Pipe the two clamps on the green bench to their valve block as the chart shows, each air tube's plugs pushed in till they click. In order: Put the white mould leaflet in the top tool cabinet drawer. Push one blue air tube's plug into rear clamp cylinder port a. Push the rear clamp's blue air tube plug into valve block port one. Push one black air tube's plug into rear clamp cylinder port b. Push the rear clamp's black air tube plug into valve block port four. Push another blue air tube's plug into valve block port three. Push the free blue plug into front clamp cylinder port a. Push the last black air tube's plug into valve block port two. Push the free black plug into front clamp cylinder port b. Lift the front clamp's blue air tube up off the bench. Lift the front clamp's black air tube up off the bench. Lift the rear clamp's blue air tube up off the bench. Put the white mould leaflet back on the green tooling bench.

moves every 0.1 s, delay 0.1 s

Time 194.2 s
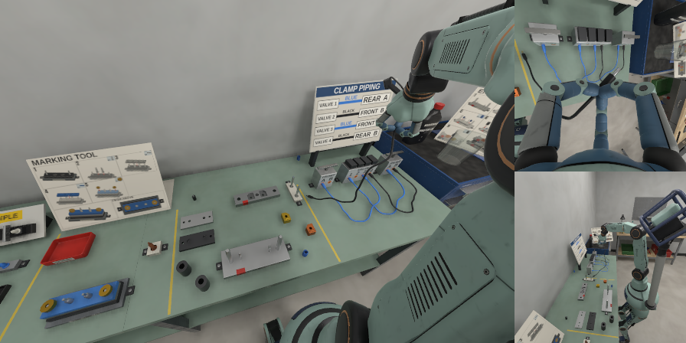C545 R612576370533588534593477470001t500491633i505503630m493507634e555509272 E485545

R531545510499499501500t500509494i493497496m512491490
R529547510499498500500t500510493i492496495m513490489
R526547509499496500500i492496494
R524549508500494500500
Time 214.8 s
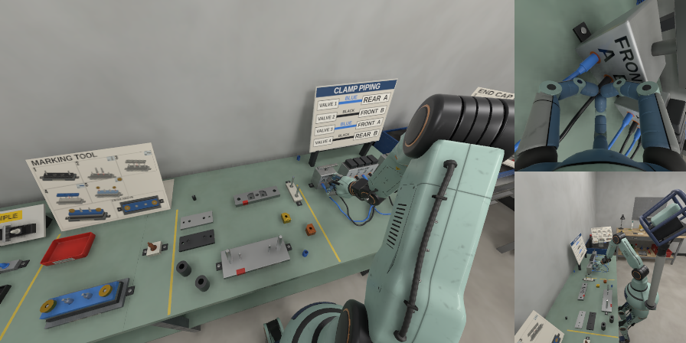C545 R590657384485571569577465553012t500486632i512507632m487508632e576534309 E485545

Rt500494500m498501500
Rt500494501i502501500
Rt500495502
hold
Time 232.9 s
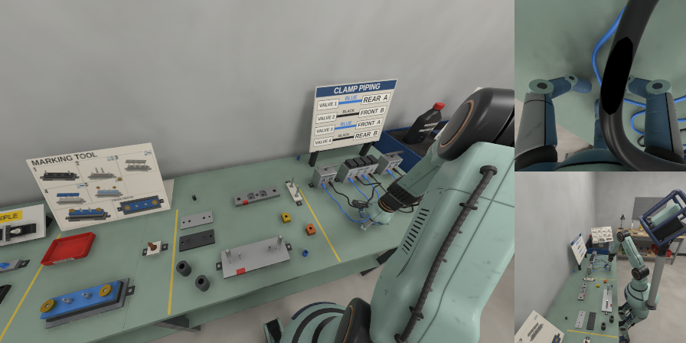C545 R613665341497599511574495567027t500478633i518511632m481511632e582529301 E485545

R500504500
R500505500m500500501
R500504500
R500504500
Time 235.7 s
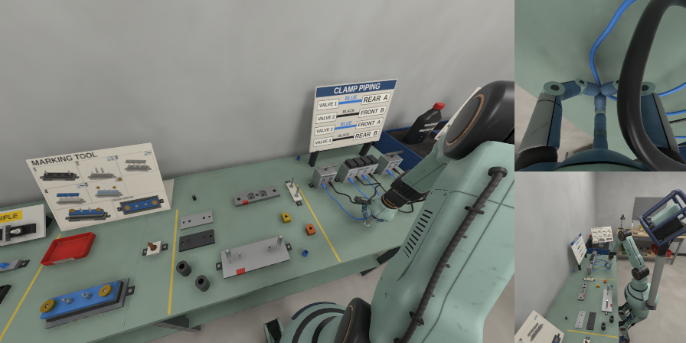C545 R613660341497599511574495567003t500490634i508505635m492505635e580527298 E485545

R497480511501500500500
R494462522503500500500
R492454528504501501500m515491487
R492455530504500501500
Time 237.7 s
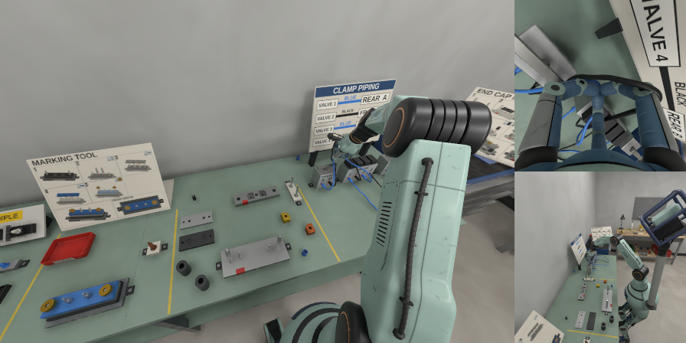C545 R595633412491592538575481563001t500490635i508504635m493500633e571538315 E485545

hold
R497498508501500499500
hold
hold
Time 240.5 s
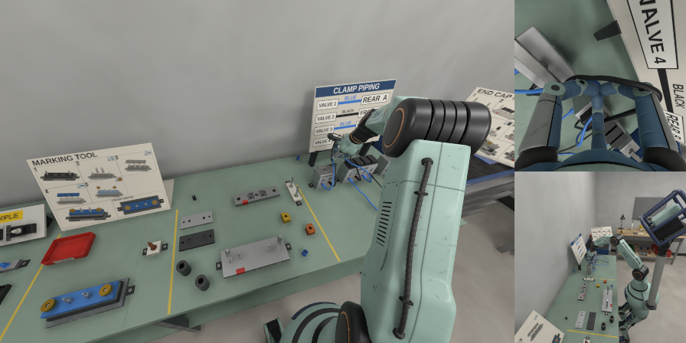C545 R596631409491592538575481564001t500490635i508504635m493499633e571536313 E485545

R510481456494500497500
R512484450493500498500
R513491448493500498500t500512491
R514497446493500498500
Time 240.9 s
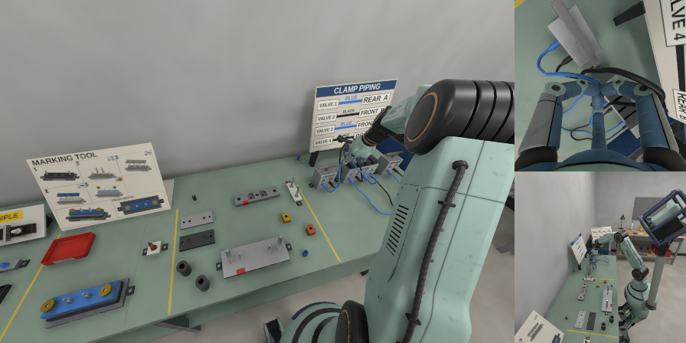C545 R601625389493595531575484565000t500491634i508505635m493500633e570525301 E485545

R514501446493500499500m514496489
R513504449493500499500
R508504466t500506494i491494491m508499493
R503502486t500496497i501500496m498505498
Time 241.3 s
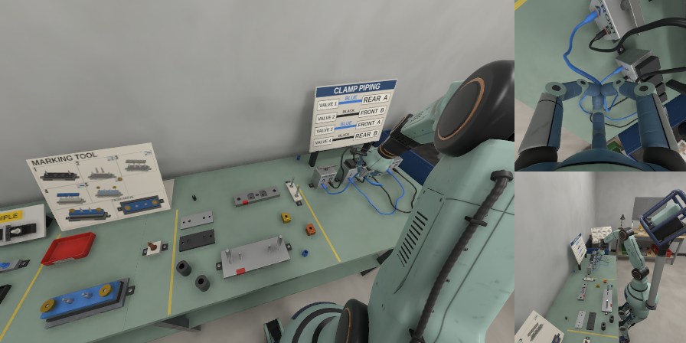C545 R606626370495597525574487566000t500492634i508505635m493500633e569520292 E485545

Rt500489499i509504498m490509499
Rt500488501i510504499m489510501
Rt500489501i509505501
Rt500496500i504502501m494504501
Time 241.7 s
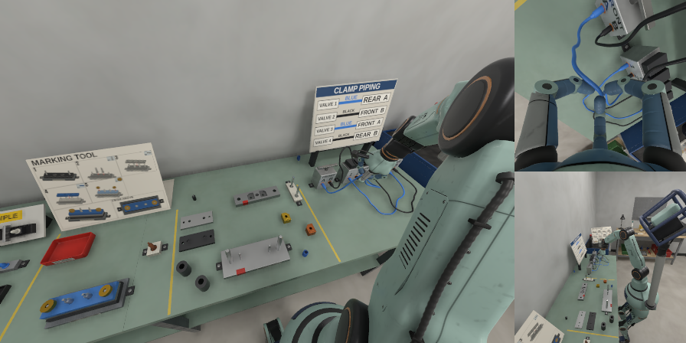C545 R606626369495597524574488566022t500480633i516509632m484509632e569519292 E485545

Rt500500499i501501500
hold
Rm501500500
hold
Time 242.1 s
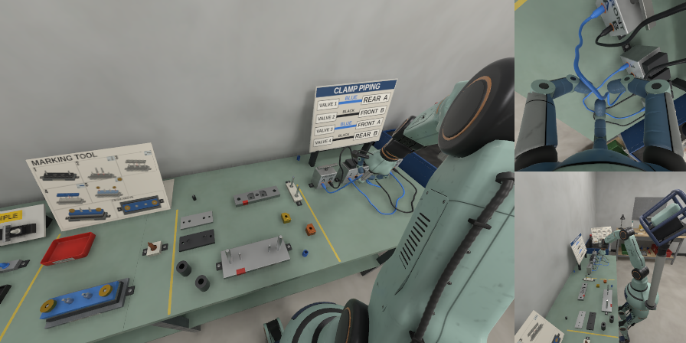C545 R606626369495597523574488566025t500480632i517510632m481511632e569519292 E485545

hold
R504493492499499499500t500494500i505503500m495503500
R508487483497497499500
R516489475497498499500t500493500i506503500m494503500
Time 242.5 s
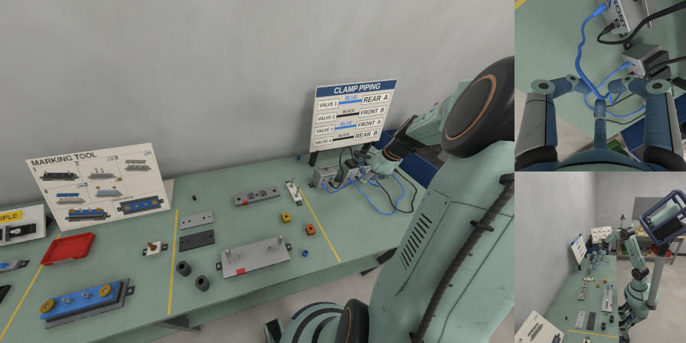C545 R607623366495598522573489568032t500476633i520512632m480512632e568518289 E485545

R524497470496499499500t500497500i503502500
R532504466496500500500
R537508464496501499500t500501500m500500501
R539510464496502499500t500501500m501500500
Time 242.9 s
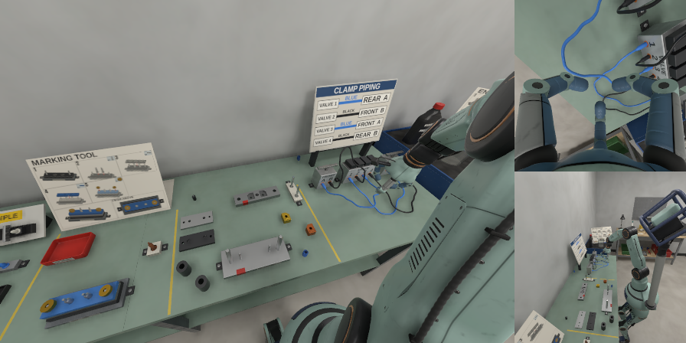C545 R620624351496598517572491568038t500473632i523514632m476514632e572517286 E485545

R538513465496502499500t500501500i499499500
R536519471496501499500
R532525479497501499500
R528534488497502499500t500503499i497498498m504497498
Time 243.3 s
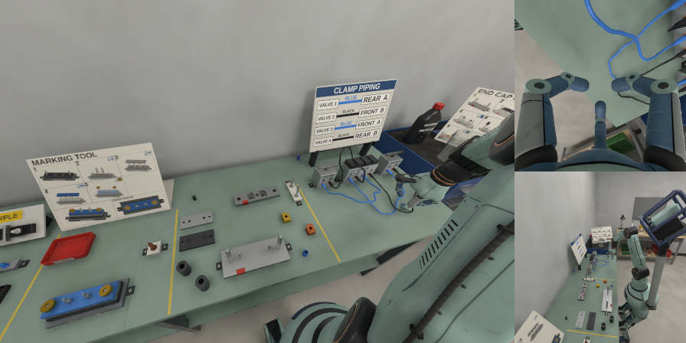C545 R636632339496599512574494567036t500474632i522513632m477514633e581520286 E485545

R525541496497502499500t500501500i499500500m501499500
R521545503498502499500
R517543510498502498500i500500501m500500501
R508534522498501498500i501500501m499500501
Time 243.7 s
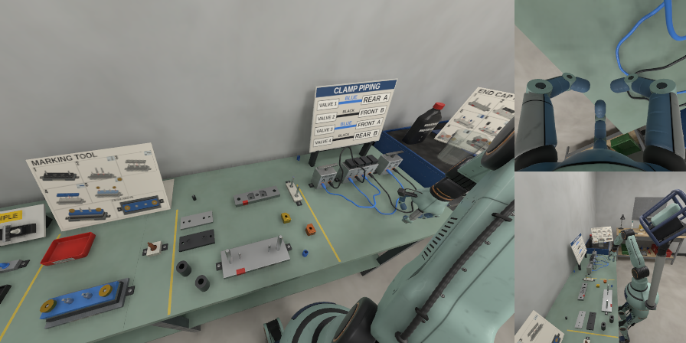C545 R645650339498600509576496565034t500475632i521513632m479512632e593531294 E485545

R499522531498501499500
R496512523
R498506508
R500502500
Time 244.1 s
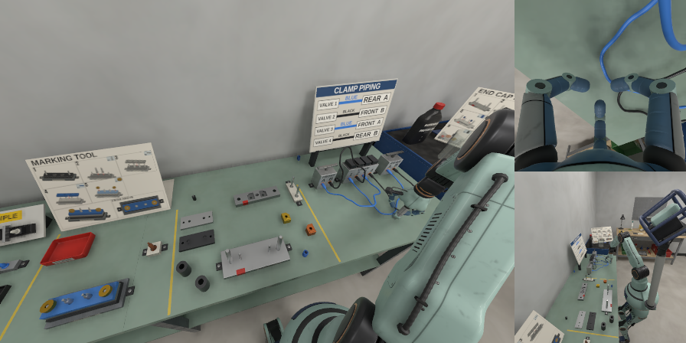C545 R645657348498600506576497565034t500475632i522512633m478512633e595537300 E485545

hold
hold
hold
R499508504500505500500t500501500i498499499m502499499
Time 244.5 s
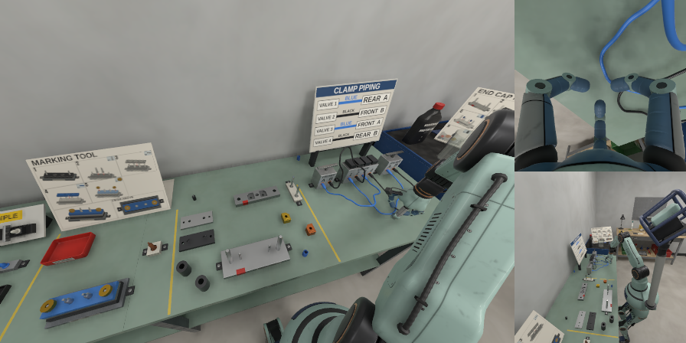C545 R645657348499600507576497565034t500475632i522512633m478512633e595537301 E485545

R499517507500509500500t500504498i494497497m506497497
R499520505500507500500t500502500i497499499m503499499
R500518502t500505498i494497497m506497497
R500511500t500500501i500500501m501500500
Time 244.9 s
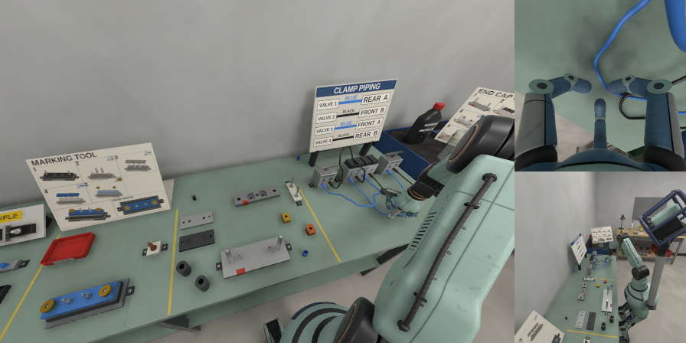C545 R644664349499600506582497557027t500478632i518511631m482510631e597541303 E485545

Rt500503499i495497498m505497498
Rt500499501i503501502m497501502
Rt500499501
hold
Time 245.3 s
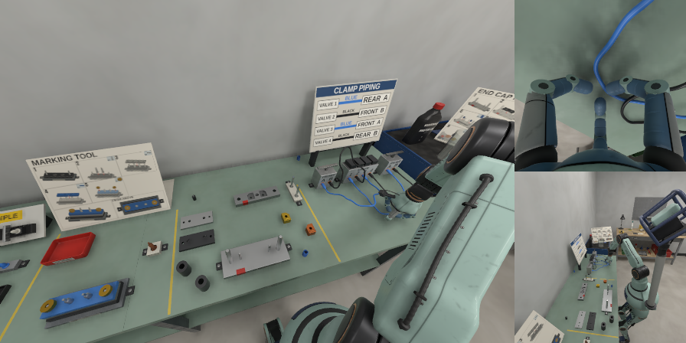C545 R644665350499600507582497557025t500479632i517510632m483510631e598542304 E485545

R500502500
R500504500
R500505500
R500505500
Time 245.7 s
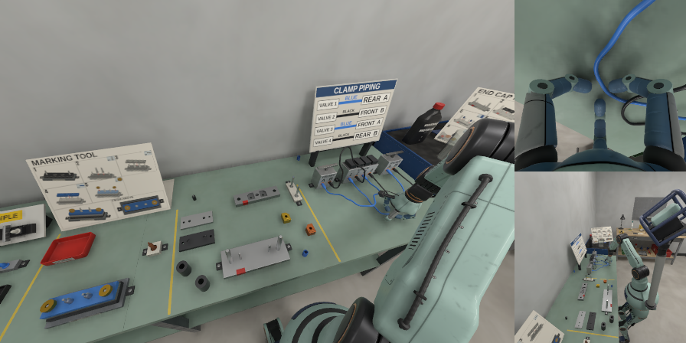C545 R644667350499600507582497558028t500478633i519511632m481510632e598543305 E485545

R500505500
R500504500
R500500500
Rm500501501
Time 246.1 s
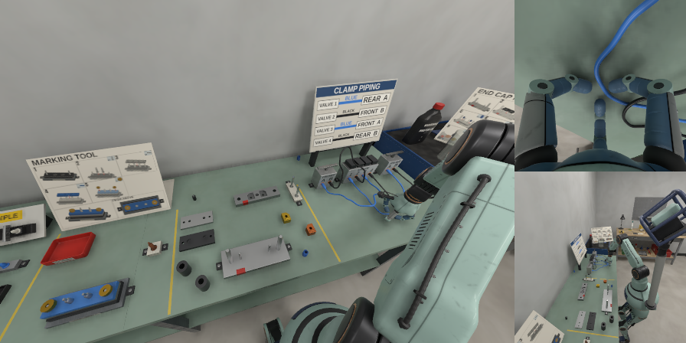C545 R645668350499600507582497558027t500478632i519511632m481510632e598544305 E485545

hold
R500500500
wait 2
Rt500505500i496498500m504497500
R500501500
R500502500i496498500m504497500
Rt500504500i496498500m504498500
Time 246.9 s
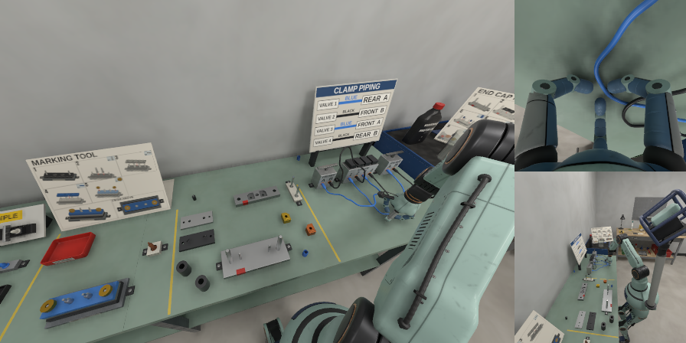C545 R644668350499600507582497558020t500482632i516509632m484509632e598543305 E485545

Ri496498500m504498500
Rt500503500i496498500m504498500
Rt500503500i496498500m504498500
Rt500503500i496498500m504498500
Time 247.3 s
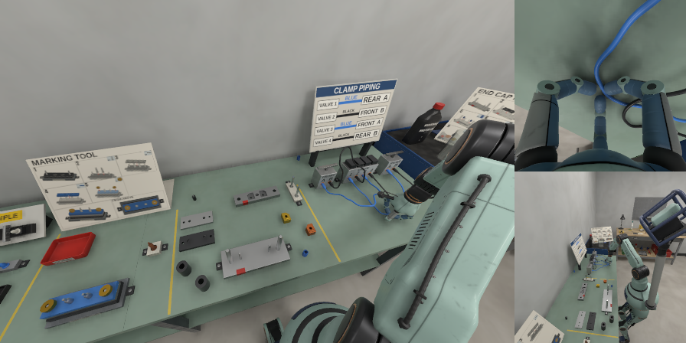C545 R644668350499600507582497558012t500486632i512507633m489507632e598543305 E485545

R500497500t500503501i496498500m504498501
R500492500t500504501i495497500m504498501
R500484500t500504501m505497500
R500479500t500505500i494497499m506497499
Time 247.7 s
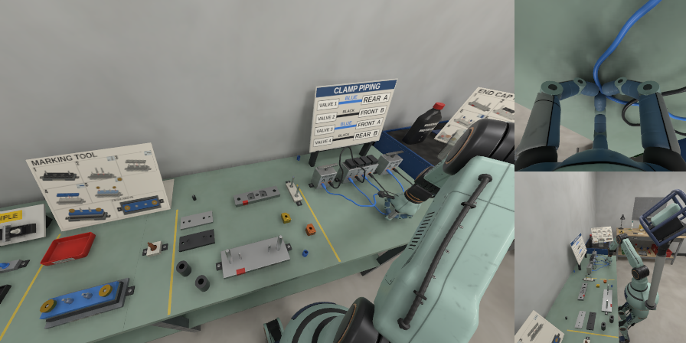C545 R644666349499600507582497557006t500489633i510506634m491505634e598543304 E485545

R500486500t500506499i497499498m507496498
R500495500t500507499m503498498
R500500500500500500500t500503497i494497495m506496495
Rt500506495i488493492m510494492
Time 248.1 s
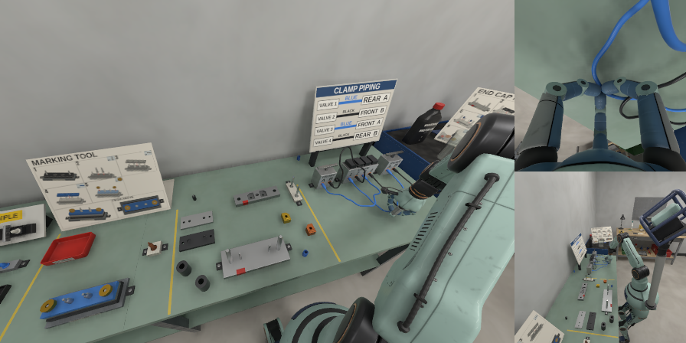C545 R644660350499600507582497557002t500493634i510506635m493504636e596539303 E485545

R500500500t500509492i484490488m514492488
Ri483490487m515492487
Rt500511492
R499489506502500500500
R497470515505500500500
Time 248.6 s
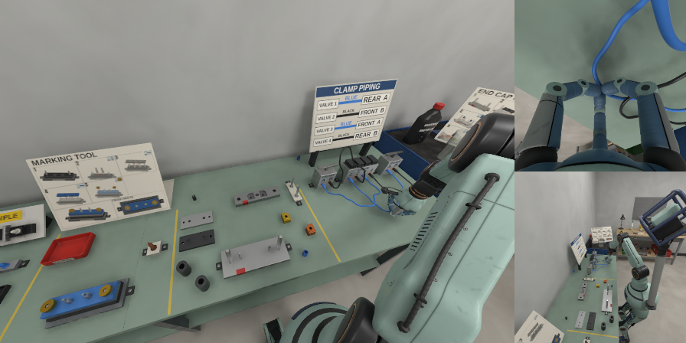C545 R644659350499600508582496557001t500493634i510505635m494503634e595539302 E485545

R495457523507500500500
R493455527507500501500
R493457531506500501500
R492461533505500501500
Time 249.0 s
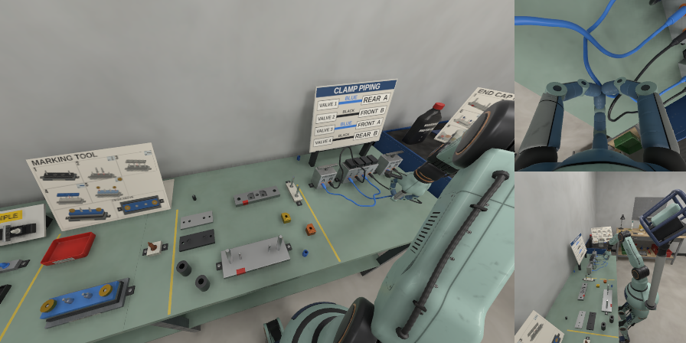C545 R642640362499598517582491557001t500493634i510506635m494503634e590532300 E485545

R491466536505500501500
R490469540506500500500
R488476544506500500500
R488482547506500501500
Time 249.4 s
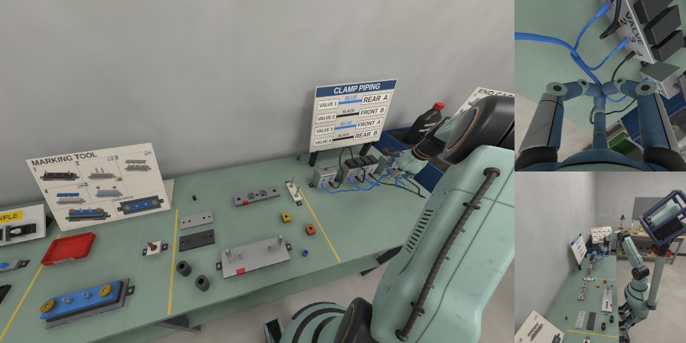C545 R638627379499597525582487556001t500493634i510506635m494503634e586533302 E485545

R488489549506500501500
R488496550506500501500
R488502547506500501500
R489506542506500500500
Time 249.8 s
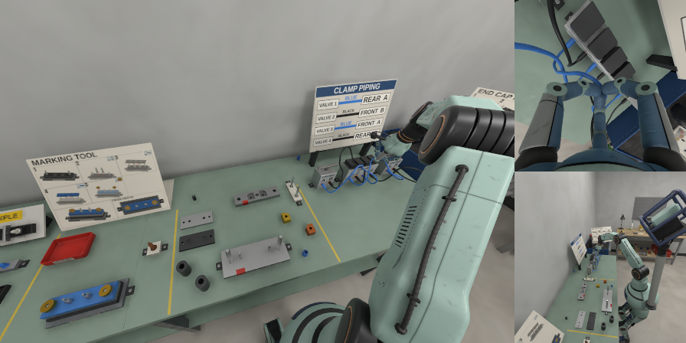C545 R633625398497595531582485555001t500493634i510506635m494503634e586539309 E485545

R490509538506500500500
R492511533505500500500
R493513530505500500500
R494512526505500500500m514493488
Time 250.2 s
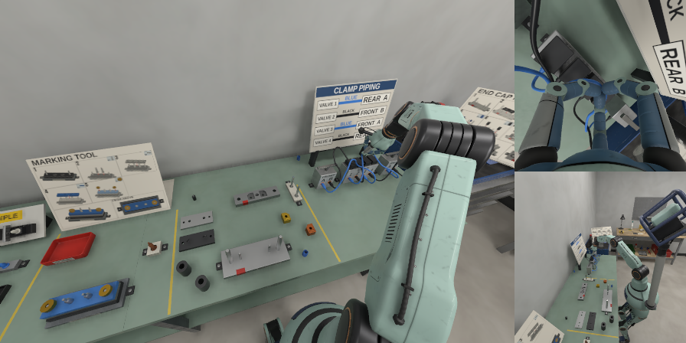C545 R629629415497592538582480553001t500493634i510506635m494502634e587551319 E485545

R495509520
R497503510502500500500
hold
hold
